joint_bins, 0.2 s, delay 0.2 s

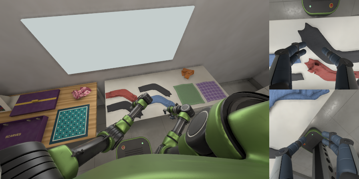R joints 49 -17 111 40 -95 90, 307 -375 893, 0 0 -100, -71 -70 0, 42, tips 0 -30 145, 12 29 146, -12 29 147. L joints -50 19 70 -32 -115 -54, 414 -93 891, 1 0 -100, 12 99 0, 42, tips 0 30 145, 12 -29 146, -12 -29 147. Torso joints 757. Base. Head -11 57. Camera 99 -14 1750, 53 -10 -84, -19 -98 0

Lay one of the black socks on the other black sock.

94 124 129 125 151 150 84 128 128 128 128 128 128 128 128 128 143 114 144 120 142 118 84 128 128 128 128 128 128 128 128 128 128 128 128 128 128 128
